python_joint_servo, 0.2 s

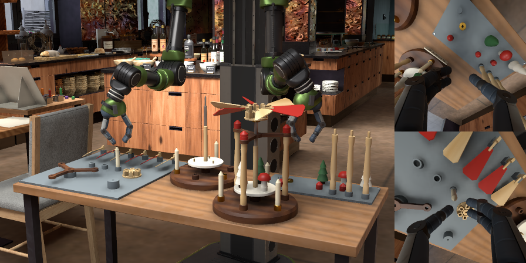R joints -13 10 91 -24 -79 -132, 549 -144 120, -11 8 -99, -81 58 14, 24, tips 0 -21 146, 12 19 147, -12 20 146. L joints 36 1 111 -37 -107 -93, 367 495 175, 14 1 -99, -68 72 -9, 32, tips 0 25 145, 12 -24 146, -12 -24 146. Torso joints 751. Base. Camera 1865 1200 539, -78 -59 -21, -60 80 -1
right.servo_j([-0.225, 0.173, 1.594, -0.416, -1.384, -2.298])
right.gripper.move(0.024)
right.move_thumb(0.000, -0.021, 0.146)
right.move_index(0.012, 0.019, 0.147)
right.move_middle(-0.012, 0.020, 0.146)
left.servo_j([0.630, 0.013, 1.940, -0.651, -1.871, -1.626])
left.gripper.move(0.032)
left.move_thumb(0.000, 0.025, 0.145)
left.move_index(0.012, -0.024, 0.146)
left.move_middle(-0.012, -0.024, 0.146)
torso.move(0.751)
base.move(0.000, 0.000, 0.000)

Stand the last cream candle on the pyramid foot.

right.servo_j([-0.193, 0.171, 1.565, -0.416, -1.344, -2.301])
right.move_thumb(0.000, -0.022, 0.146)
